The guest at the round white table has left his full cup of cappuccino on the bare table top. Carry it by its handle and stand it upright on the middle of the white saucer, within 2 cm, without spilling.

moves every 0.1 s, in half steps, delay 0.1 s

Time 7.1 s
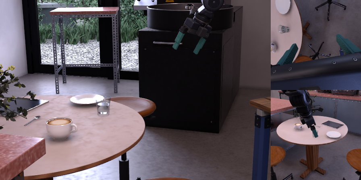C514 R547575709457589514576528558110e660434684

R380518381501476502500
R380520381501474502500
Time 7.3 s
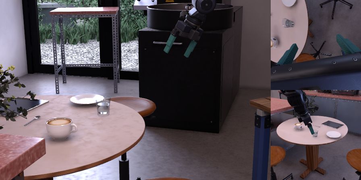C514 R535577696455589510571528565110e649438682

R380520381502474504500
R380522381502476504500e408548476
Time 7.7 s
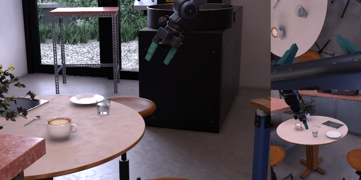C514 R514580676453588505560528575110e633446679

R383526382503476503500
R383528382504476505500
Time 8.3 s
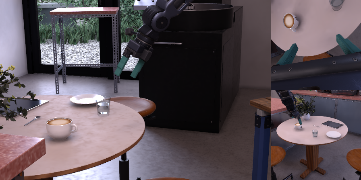C514 R484587647451587499544525586110e609464669

R383536388521486503500e416590397
R385536392525488502500
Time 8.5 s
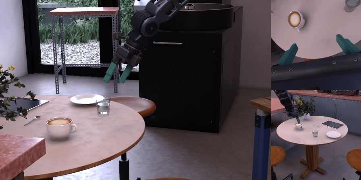C514 R477590640451587500540523589110e605467666

R389536396528492503500
R402534410527494501500
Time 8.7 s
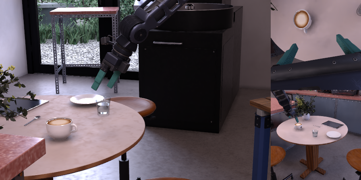C514 R467593630451587504537517592110e598475657

R420528426523498503500
R445520450519500503500
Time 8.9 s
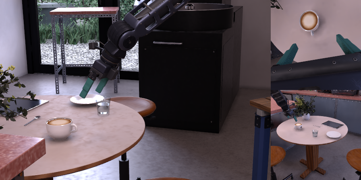C514 R458596622450586510535509593110e592484648

R466512469514502502500
R483506486
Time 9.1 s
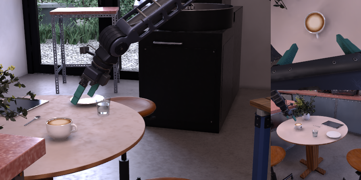C514 R452598617450585515535504594110e589491642

R493502494504500500500
R498500501
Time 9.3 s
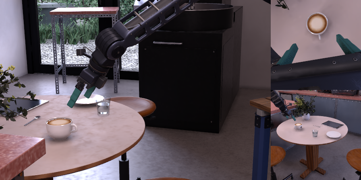C514 R450599615450585518535501594110e587494639

hold
hold
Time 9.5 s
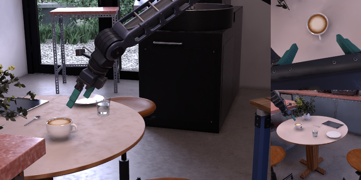C514 R450599615450584519535500594110e587495639

R500500500500500500474
R501508502
R502518504500500500467
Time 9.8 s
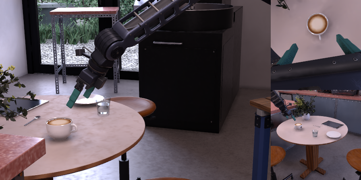C514 R450599615450584519535500594110e587495639

R499542507
R498562510500500500460
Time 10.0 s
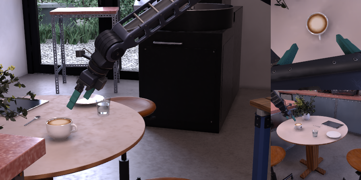C514 R450601615450584519535500594098e587495638

R494580511500500500475
R491584513500500500475
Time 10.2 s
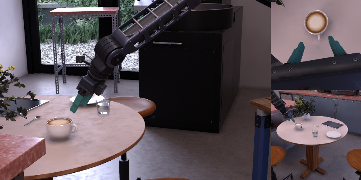C514 R450606616450584519535500594062e586497638

R487588515
R481584515501500502483
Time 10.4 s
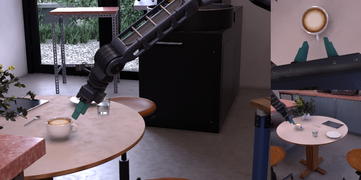C514 R449614617450585519535500594044e584501638

R476578515
R475566513500500500491
